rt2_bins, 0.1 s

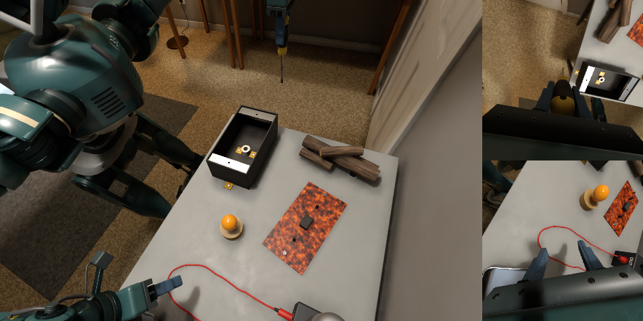R 357 -404 88, 28 45 -85, 79 39 47, 58. L 515 219 282, -1 0 -100, -20 -98 0, 33. Base. Camera 587 -409 628, -22 52 -82, 97 23 -11

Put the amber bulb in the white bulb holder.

0 138 146 132 107 125 162 121 128 128 128 128 128 128 255 128 128 128
